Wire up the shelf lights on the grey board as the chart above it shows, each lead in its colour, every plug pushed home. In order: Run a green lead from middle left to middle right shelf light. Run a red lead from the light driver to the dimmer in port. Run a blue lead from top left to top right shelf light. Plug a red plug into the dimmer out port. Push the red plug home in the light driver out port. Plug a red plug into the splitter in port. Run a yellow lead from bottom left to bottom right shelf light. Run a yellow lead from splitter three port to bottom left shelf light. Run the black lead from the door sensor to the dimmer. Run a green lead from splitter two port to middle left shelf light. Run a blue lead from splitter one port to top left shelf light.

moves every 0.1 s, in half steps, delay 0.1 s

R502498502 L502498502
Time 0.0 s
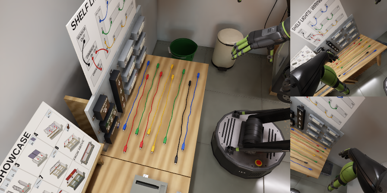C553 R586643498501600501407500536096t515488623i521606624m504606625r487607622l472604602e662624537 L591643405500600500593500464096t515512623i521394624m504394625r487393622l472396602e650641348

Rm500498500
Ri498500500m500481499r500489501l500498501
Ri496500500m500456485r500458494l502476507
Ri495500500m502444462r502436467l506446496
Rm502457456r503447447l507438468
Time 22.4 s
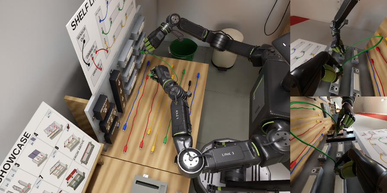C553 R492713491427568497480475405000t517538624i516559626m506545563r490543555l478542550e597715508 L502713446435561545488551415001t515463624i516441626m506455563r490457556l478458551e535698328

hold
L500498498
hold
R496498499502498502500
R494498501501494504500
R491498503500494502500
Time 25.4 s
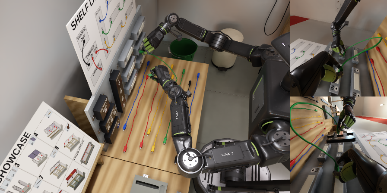C553 R491714491425566494485475404015t516526624i515568626m506543570r490541561l479540555e595714507 L502713446435561545488551415001t515463624i516441626m506455563r490457556l478458551e535698328

R515488496m500500502r500499504l500500504
R525482496m500500502r500500502e518496515
R537478496498502500500t499504500i500495500m500500503 L500498502500502500500
R548482506498506498500t500507499i501491498m500500502l501500500 L494498515500504502500
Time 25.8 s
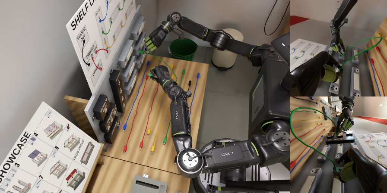C553 R496711491425566495484475405014t515527624i515567626m507543573r490540566l478539559e600714510 L501713447435561545488551415001t515463624i516441626m506455563r490457556l478458551e535698329

R556490517497512493500t499504500i500496499l501500500 L487498530501504504500
R562496530498520489500t501508498i502491497 L479498553501506504500
R560498540500524488500t502517494i503483494m500500497r500500497l500500498 L473500569500510502500
R550496542502522488500t500503499i500497499m500501500r500499500l500499500 L473500571498512500500t503483494i502518493
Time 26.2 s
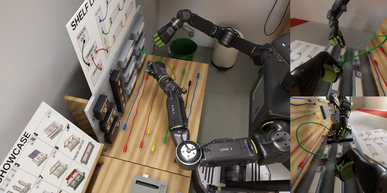C553 R509710498430571504469476408000t516537622i517555623m507543573r490541565l479539559e613714517 L496713458436560549482550415001t515463624i516441626m506455563r490457556l478458551e533695339

R537492534504518488500t501509497i501492497m500500498r500500498l500500498 L472502560498512498500t503480492i503521491
R523492520505512493500t499491503i498511504m500500502r500500502l500500501 L478500539498510498500t504476491i505524490
R511494506l500500501 L485498518500508498500t504473489i505526488
R504496499t499491503 L491496503t504475489i505525489
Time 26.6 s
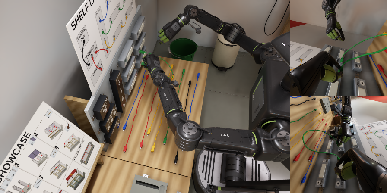C553 R514709504435575513460480411001t516535623i516559625m507543574r490540565l479539559e618712520 L491714468441561553477550416000t515463625i516441626m506455563r490457556l478458551e534686350

R500496498500500498500 L498496498t503484494i503517494
R500496498 Li503516494
Lt503485495
hold
